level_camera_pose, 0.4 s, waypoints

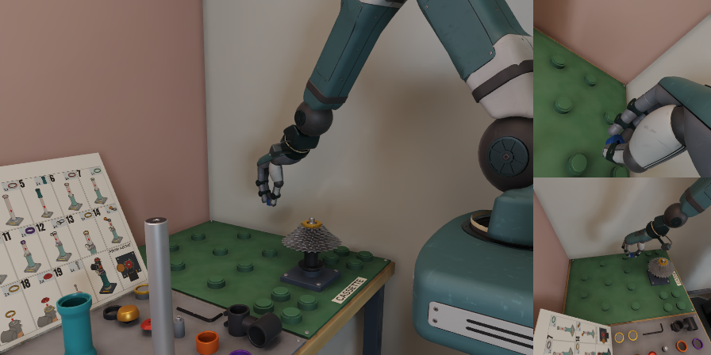R 5 255 984, -6 99 9, -57 -11 82, 11, tips 15 32 124, 21 57 125, 4 60 125. Base. Camera 405, 0 20 98, 100 1 0
R501564496494599509443489582011t500500500i500500500m500500500 B500500500

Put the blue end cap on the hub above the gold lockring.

R514558479495600507444491582000t500508498i500496499m500497499
